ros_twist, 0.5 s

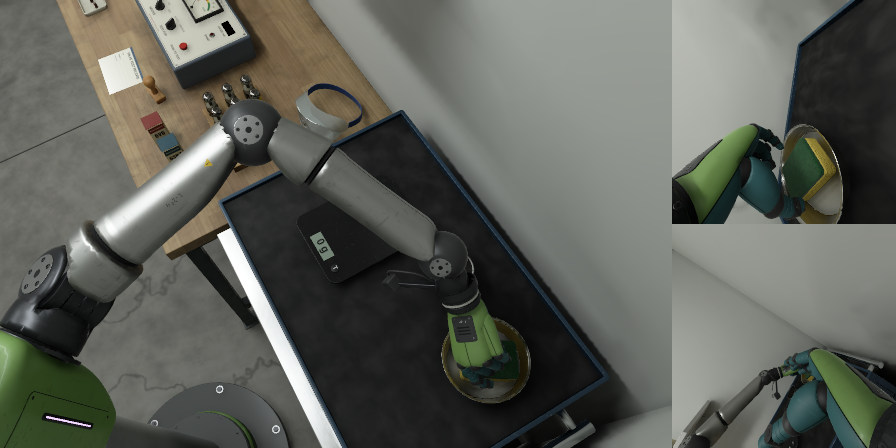R 378 75 1261, -7 99 8, 99 8 -8, 96, tips 15 -12 123, 21 106 124, 4 106 125, -13 107 122, -28 104 102. L 656 386 1031, 50 15 -85, -28 96 1, 51, tips 15 -2 124, 15 -92 125, 6 -43 75, -10 -41 66, -21 -39 60. Camera 556 138 1949, -22 39 -89, 93 35 -8

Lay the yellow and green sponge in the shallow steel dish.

right_twist: {linear: {x: 0.000, y: 0.000, z: 0.000}, angular: {x: 0.00, y: 0.00, z: 0.00}}
right_gripper: {position: 0.096}
right_thumb: {thumb_x: 0.000, thumb_y: 0.000, thumb_z: 0.000}
right_index: {index_x: 0.000, index_y: 0.000, index_z: 0.000}
right_middle: {middle_x: 0.000, middle_y: 0.000, middle_z: 0.000}
right_ring: {ring_x: 0.000, ring_y: 0.000, ring_z: 0.000}
right_little: {little_x: 0.000, little_y: 0.000, little_z: 0.000}
left_twist: {linear: {x: -0.093, y: -0.033, z: 0.164}, angular: {x: -0.02, y: -0.01, z: 0.00}}
left_gripper: {position: 0.051}
left_thumb: {thumb_x: 0.000, thumb_y: 0.000, thumb_z: 0.000}
left_index: {index_x: 0.000, index_y: 0.000, index_z: 0.000}
left_middle: {middle_x: 0.000, middle_y: 0.000, middle_z: 0.000}
left_ring: {ring_x: 0.000, ring_y: 0.000, ring_z: 0.000}
left_little: {little_x: 0.000, little_y: 0.000, little_z: 0.000}
